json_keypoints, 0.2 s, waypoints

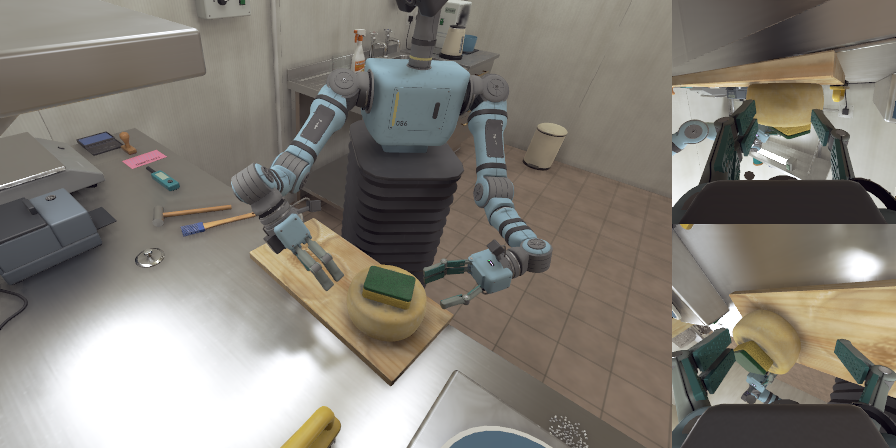R 533 -287 108, 28 56 -78, -80 -31 -52, 120. L 542 -32 69, 17 -96 -24, 99 17 0, 70. Camera 1026 -328 639, -78 10 -62, 8 100 5
{"right": {"points": [498.9, -354.7, 201.6, 588.6, -265.3, 144.6, 476.9, -308.9, 72.3]}, "left": {"points": [521.5, 83.1, 98.0, 586.0, -23.9, 69.1, 497.3, -39.3, 68.8]}}

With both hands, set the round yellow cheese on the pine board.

{"right": {"points": [508.5, -351.4, 190.0, 601.4, -266.7, 131.1, 472.8, -278.7, 77.2]}, "left": {"points": [521.6, 83.4, 97.9, 586.0, -23.6, 69.1, 497.4, -39.0, 68.8]}}
